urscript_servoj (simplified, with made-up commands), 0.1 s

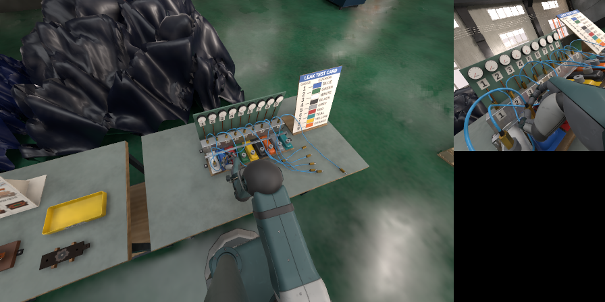R joints -85 69 108 -75 74, 78 615 882, -51 80 -33, 82 56 8, 2, tips 19 35 106, 20 58 106, 6 45 63. Torso joints 708. Base. Head 70 60. Camera -37 236 1643, 17 47 -87, 94 -34 0
servoj([-1.4814, 1.2024, 1.8907, -1.3112, 1.2974])
rq_move(250)
set_thumb([0.019, 0.035, 0.106])
set_index([0.020, 0.058, 0.106])
set_middle([0.006, 0.045, 0.063])
set_torso([0.708])
set_base([0.000, 0.000, 0.0000])
set_head([1.2264, 1.0464])

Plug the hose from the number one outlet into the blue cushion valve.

servoj([-1.4815, 1.2052, 1.8888, -1.3115, 1.2964])
rq_move(255)
set_thumb([0.020, 0.055, 0.093])
set_index([0.022, 0.042, 0.096])
set_middle([0.007, 0.045, 0.063])
